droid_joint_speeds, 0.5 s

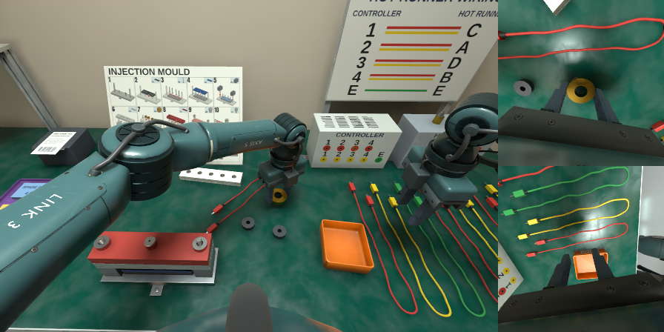R joints 105 70 -111 115 -88 82 -46, 399 -324 141, 0 -1 -100, -100 1 0, 40. L joints 82 -12 -105 43 -87 75 -95, 529 -80 35, 1 1 -100, 49 -87 0, 49. Torso joints 374. Base. Head 0 43. Camera 113 0 527, 73 0 -68, 0 -100 0

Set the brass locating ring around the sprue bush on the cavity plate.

[0.00, 0.00, 0.00, 0.00, 0.00, 0.00, 0.00, 0.63, 0.43, 0.82, 0.01, 1.41, 0.06, 0.06, 0.53, 0.64, -0.001, 0.000, 0.000, 0.000, 0.00, 0.00]
